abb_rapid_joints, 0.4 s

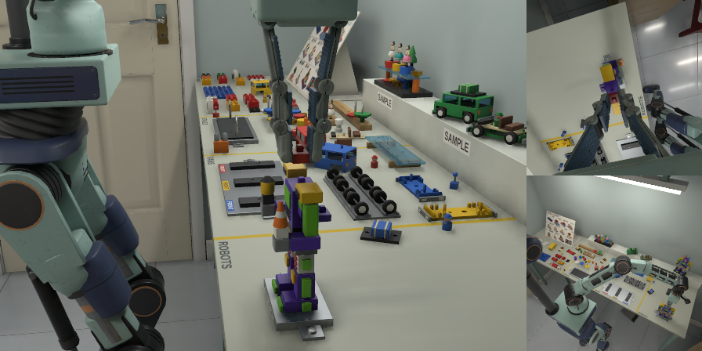R joints 41 56 -37 62 32 72 15, 347 -546 193, -1 2 -100, -100 1 1, 17. Torso joints 402. Base. Camera 229 -1120 349, 13 94 -32, 99 -14 -1
MoveAbsJ [41.4,55.7,-37.5,62.3,31.7,72.4,14.6], vmax, fine, tool0;
g_MoveTo 17.4;
Set_torso [402.4];
Set_base [0.0,0.0,0.0];

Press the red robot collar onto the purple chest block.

MoveAbsJ [41.7,56.7,-37.1,62.5,32.0,70.4,14.3], vmax, fine, tool0;
g_MoveTo 8.4;
Set_base [0.1,0.1,0.0];
